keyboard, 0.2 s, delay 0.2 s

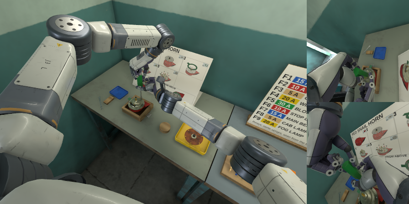R -64 481 555, -88 31 36, 38 0 93, 23, tips 15 21 124, 15 73 125, 7 43 74, -10 40 65, -22 39 59. L -69 438 559, 0 100 0, 99 0 12, 11, tips 15 -28 124, 16 -64 126, 6 -44 67, -10 -40 60, -21 -40 54. Base. Head 24 48. Camera 645, 0 74 67, 100 0 0

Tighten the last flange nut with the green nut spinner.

L> d1 w1 e23 x11 middle 0 0 -1
